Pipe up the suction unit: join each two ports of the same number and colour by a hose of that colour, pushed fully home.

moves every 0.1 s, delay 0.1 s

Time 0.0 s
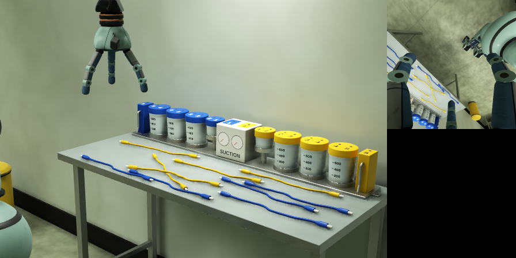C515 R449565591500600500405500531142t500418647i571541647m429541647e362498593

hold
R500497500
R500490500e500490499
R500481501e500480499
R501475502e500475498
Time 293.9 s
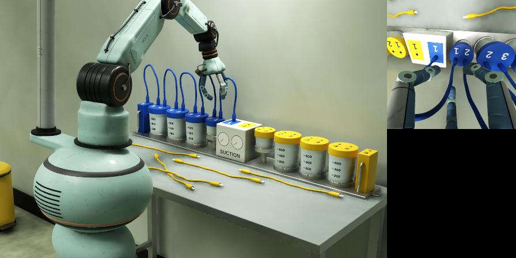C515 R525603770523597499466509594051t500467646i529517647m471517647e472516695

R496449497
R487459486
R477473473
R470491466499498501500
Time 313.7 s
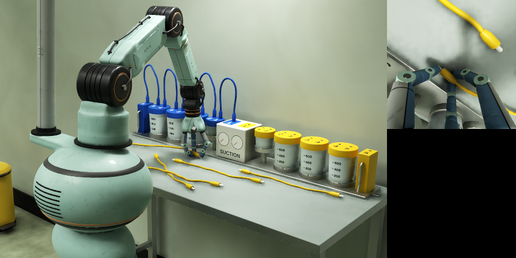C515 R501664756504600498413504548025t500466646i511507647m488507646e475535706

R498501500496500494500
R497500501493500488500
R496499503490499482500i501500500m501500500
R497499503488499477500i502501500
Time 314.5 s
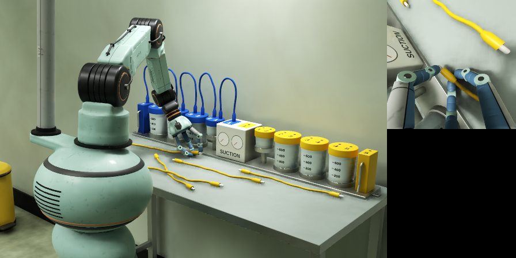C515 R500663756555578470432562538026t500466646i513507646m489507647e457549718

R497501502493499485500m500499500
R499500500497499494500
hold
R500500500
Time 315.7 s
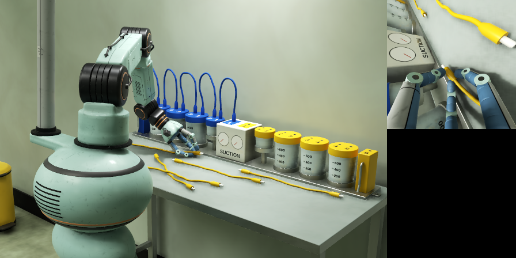C515 R500662756577561481456573552018t500480647i513507647m487508647e449552720

R499495499522500489500t500505500i500500499m500500499
R499496500516500492500t500504501i501501501m499501501
Rt500501500i494498498m506499498
R500500500t500510493i482490489m518490489
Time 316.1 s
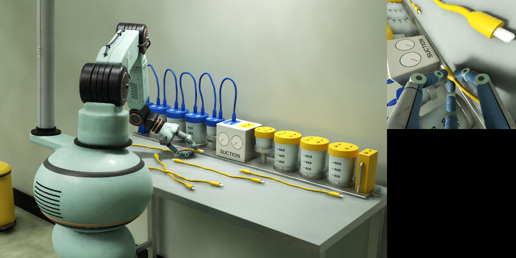C515 R500660757584554494464564568014t500484647i513507647m488507646e447550720

Rt500514491i477488485m522488485
Rt500508496i484493491m516492491
Rt500508497i482492490m517492490
R500498499t500510495i479491487m521490487
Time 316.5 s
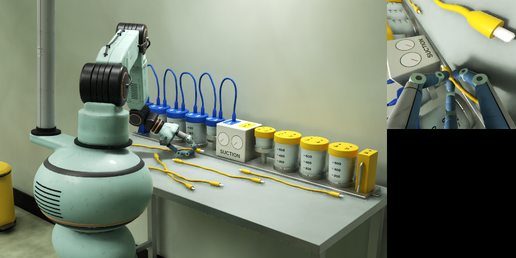C515 R500660757584554494464564568008t500487644i511504645m489504645e447550720

R500497499t500510495i480491487m520491487
R500494500t500509496i481492489m519492489
R500492500t500507496i483493490m517493490
R500489500t500506497i484493491m516493491
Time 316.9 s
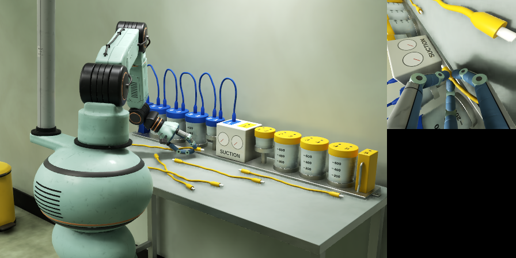C515 R500658756584554494464564568008t500487644i511504646m489504646e447547719

R500487500t500505498i485494492m515494492
R500490500
Rt500505498i486495493m514494493
Rt500504498i487495493m513495493
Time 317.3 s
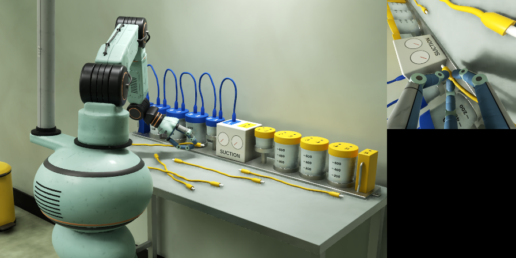C515 R500654756584554494464564568008t500487644i511504646m489504646e447544718

Rt500503499i489496495m511496495
Rt500502499i490497495m510497495
R497494495501503500500t500509496i482492489m518492489
R493487489503506502500t500517490i472487479m528486479
R491478481505509504500t500520488i469485475m531485475
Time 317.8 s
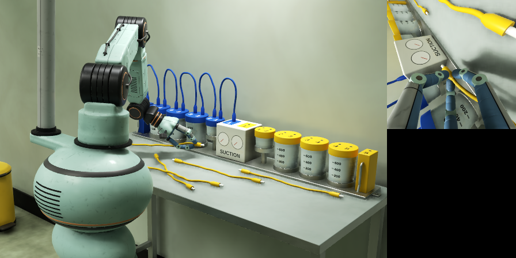C515 R499652755583555492465563570008t500487644i511503646m489504646e446541717

R491470473507512505500
R499469471510513506500t500517490m530485476
R512473474513512506500
R521477477514511505500
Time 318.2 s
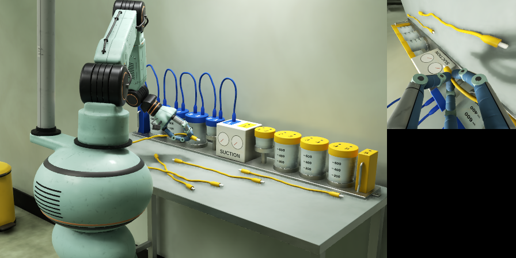C515 R497641744577562487473550582004t500491642i511502646m490503646e449524708

R524479478514510504500
R526479478514510504500
R526479478515510504500
R526479478515510504500
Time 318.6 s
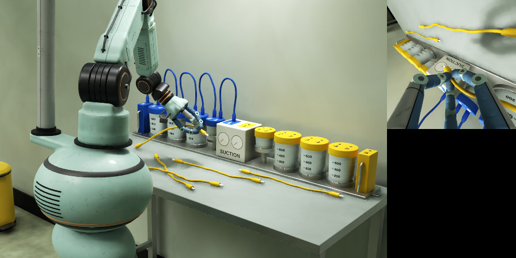C515 R507632735571569490484530594004t500491642i511502646m490503646e457511697

R526479478515510505500
R525479479514509505500
R526478478515509505500
R528477477515506506500
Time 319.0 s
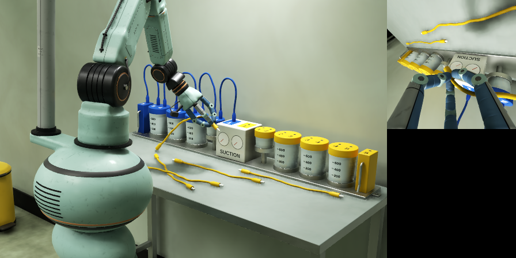C515 R518623725565576497497506600004t500491642i511502646m490503646e462500682

R530475476515502508500
R530476479514499510500
R528480484512496512500
R524488493509492512500
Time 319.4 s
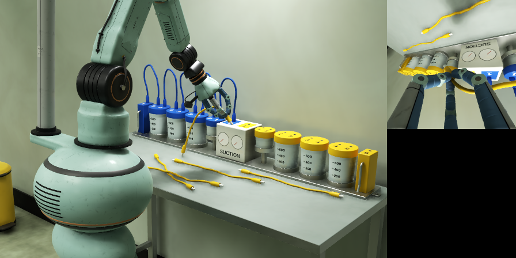C515 R531613716555582513499484599004t500491642i511502646m490503646e466490664

R518494501507490509500
R511497504504493505500
R504499502
hold
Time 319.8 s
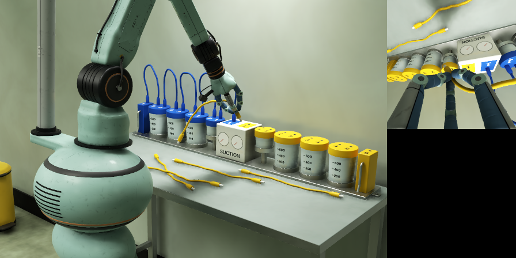C515 R538610716543586526491475597004t500491642i511502646m490503646e469490660

hold
hold
R500500500501500500500
hold
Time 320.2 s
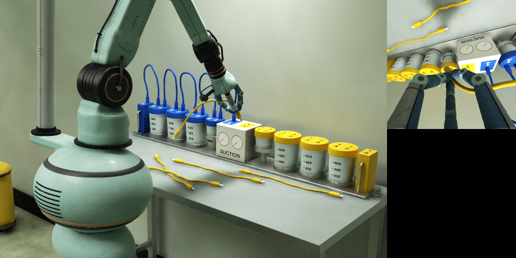C515 R537610716543586526491475597004t500491642i511502646m490503646e469490660

R500500500500500500500
hold
hold
hold
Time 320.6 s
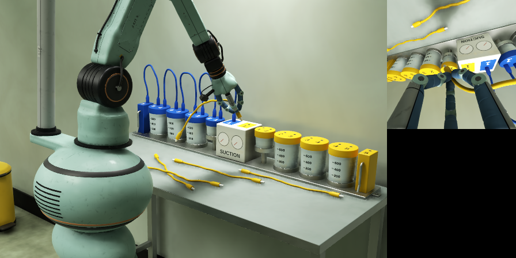C515 R538610716543586526491475596004t500491642i511502646m490503646e469490660

hold
hold
hold
hold
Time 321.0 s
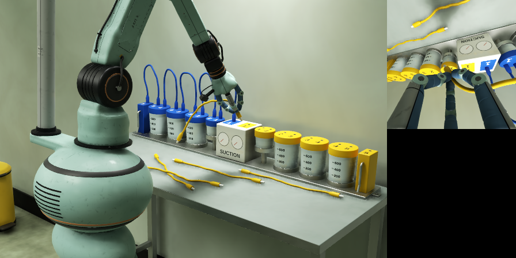C515 R538610716543586526491475596004t500491642i511502646m490503646e469490660

hold
hold
hold
hold
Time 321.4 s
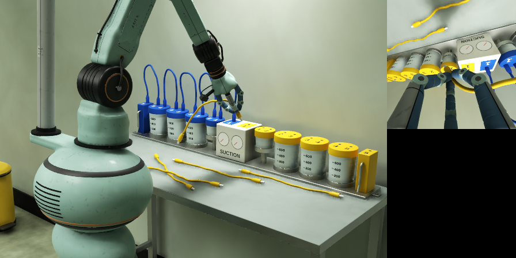C515 R538610716543586526491475596004t500491642i511502646m490503646e469490660

hold
hold
hold
hold
R508499494496501500500t500514492i470487477m529486477
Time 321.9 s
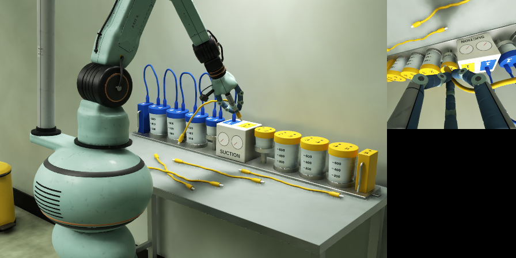C515 R538610716543586526491475596004t500491642i511502646m490503646e469490660

R518499489492501501500t500513493i471487479m528487479
R525502485489500505500t500512493i472488479m527487480
R527506484487499509500i472488480
R522507491490495512500t500511493m526488480
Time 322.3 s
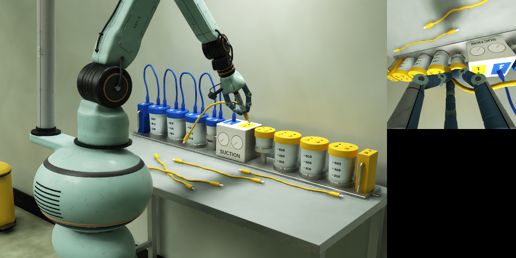C515 R547611709537592512492490599004t500491642i511502646m490503646e475493662

R514507500496492514500t500511494i473489481m526488481
R509505508501490514500
R506502514505489513500
R506499518509489511500
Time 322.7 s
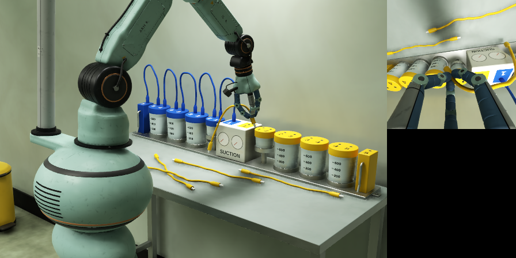C515 R551613712515598516481487597004t500491642i511502646m490503646e484499664

R507497520511488509500
R507497521513488507500
R508497522513488505500
R511499521511486505500
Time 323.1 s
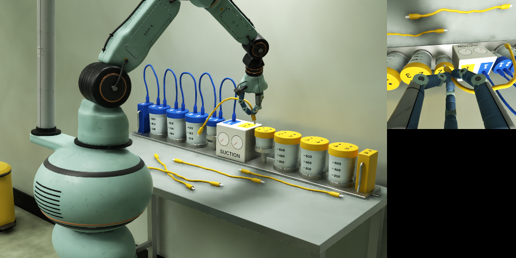C515 R554612722500594534466468589004t500491642i511502646m490503646e491504664

R514502519508485506500
R516505516505484506500
R517506514502483506500
R517505513501483506500
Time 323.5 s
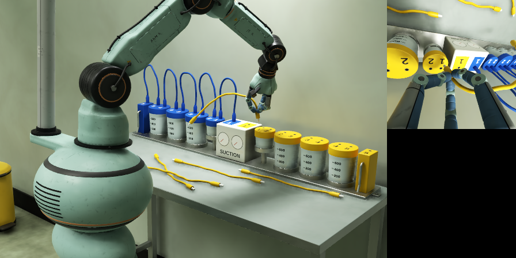C515 R560613729483591539449458575004t500491642i511502646m490503646e502517668

R516506513501484506500
R513505511501488505500
R509504507501491503500
R505501503501495501500
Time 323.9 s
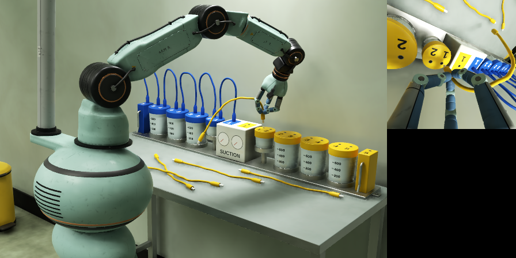C515 R565615734469589535439453564004t500491642i511502646m490503646e511534672

hold
hold
hold
R500500501
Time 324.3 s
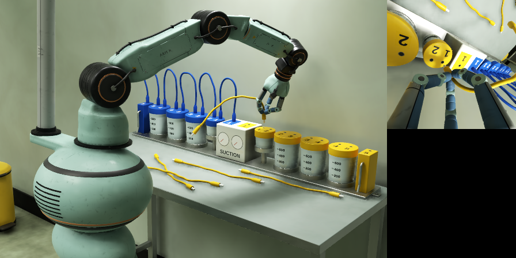C515 R565615734469588535438453563004t500491642i511502646m490503646e512536672

hold
hold
hold
hold
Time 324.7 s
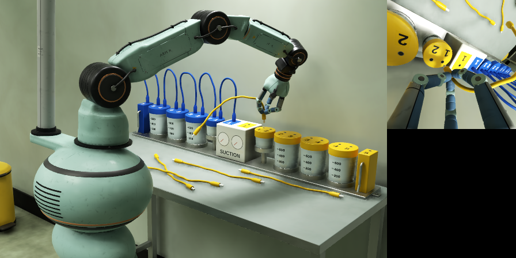C515 R565615734469588535438453563004t500491642i511502646m490503646e512536672

hold
hold
hold
hold
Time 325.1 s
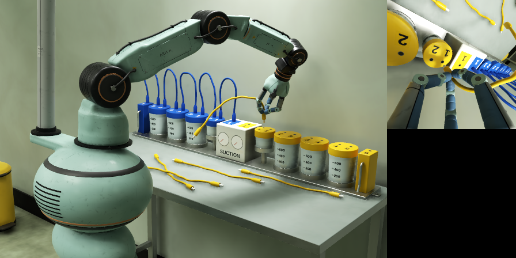C515 R565615734469588535438453563004t500491642i511502646m490503646e512536672

hold
hold
R500502499499499501500
R500505498498499501500
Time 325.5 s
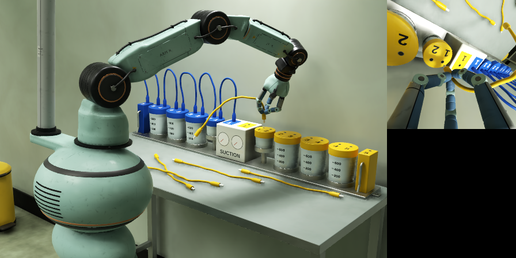C515 R565616734468588534438453563004t500491642i511502646m490503646e512537672

R500506498497500501500
R500505499
R500506501499500501500
R500507504
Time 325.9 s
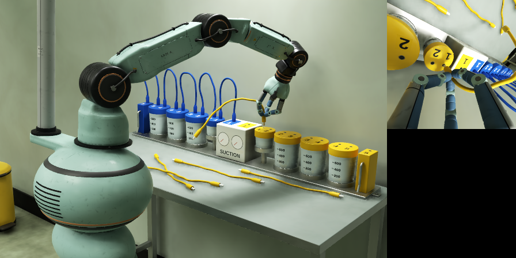C515 R565618733467589532438454564004t500491642i511502646m490503646e513539673

R500507505
R500505505
R500505504
R500504504
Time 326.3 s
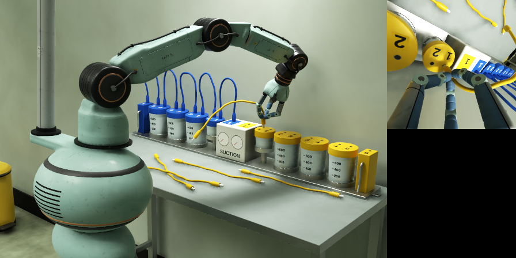C515 R565621735467589532438454564004t500491642i511502646m490503646e513542674

R500502502
R499501501
hold
hold
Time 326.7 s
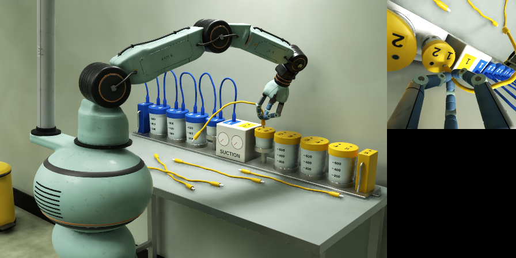C515 R565621736467589531438454564004t500491642i511502646m490503646e513543674

R500501501500500500500
hold
hold
hold
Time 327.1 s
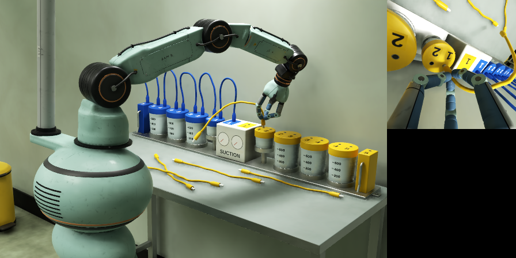C515 R565621736467589531438455564004t500491642i511502646m490503646e513543674

hold
hold
hold
hold
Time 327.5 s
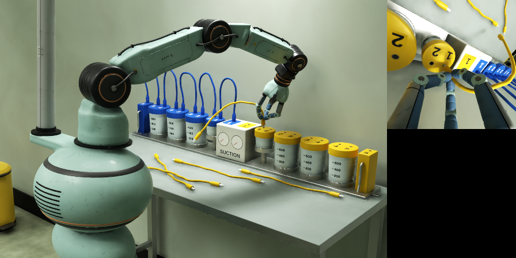C515 R565621736467589531438455564004t500491642i511502646m490503646e513543674

hold
R500502500
R501504500
R502505499501500503500
